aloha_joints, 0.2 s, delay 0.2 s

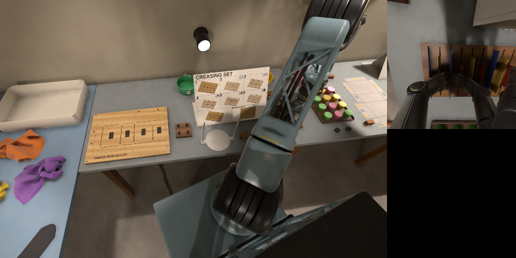R joints 54 53 -13 98 24 30 -68, 379 -617 43, 4 -1 -100, 97 -25 4, 0, tips 0 -13 176, 30 124 157, 0 9 177, -30 124 157. Torso joints 584. Base. Head -25 56. Camera 4 173 923, 50 -23 -83, -42 -91 0
[0.941, 0.922, -0.225, 1.713, 0.427, 0.531, -1.192, 0.00, 0.000, -0.013, 0.176, 0.030, 0.124, 0.157, 0.000, 0.009, 0.177, -0.030, 0.124, 0.157, 0.584, 0.000, 0.000, 0.000, -0.437, 0.983]

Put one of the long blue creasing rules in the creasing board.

[0.934, 0.905, -0.233, 1.718, 0.420, 0.546, -1.185, 0.00, 0.000, -0.003, 0.171, 0.030, 0.112, 0.167, 0.000, -0.006, 0.170, -0.030, 0.112, 0.167, 0.584, 0.000, 0.000, 0.000, -0.437, 0.983]
